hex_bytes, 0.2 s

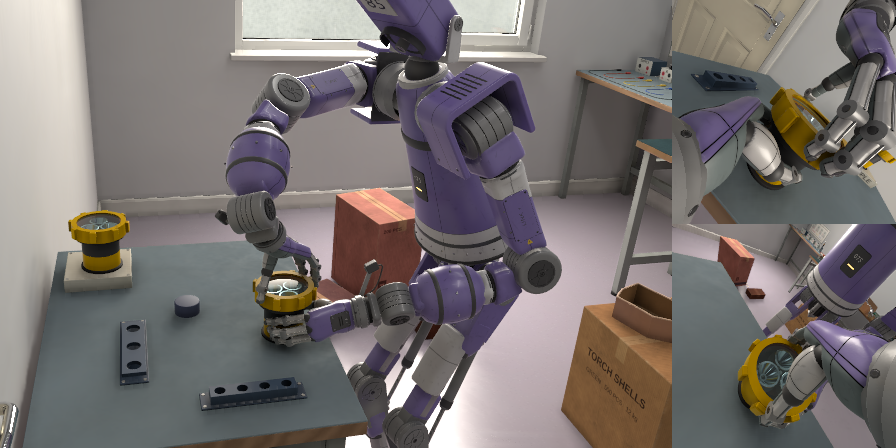R -61 692 1254, -1 100 0, 67 0 74, 96, tips 16 -16 121, 23 108 122, 4 115 122, -13 105 121. L -60 752 1254, -83 27 48, 50 0 87, 73, tips 16 -5 125, 21 -93 127, 4 -92 125, -13 -92 122. Base. Camera 794, 2 40 92, 100 -6 0

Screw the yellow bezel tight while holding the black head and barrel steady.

7FE80480A7FE7F4C5700080080080080080080080080080080080080080080080080080080065E800800800800800800800800800800800800800800800
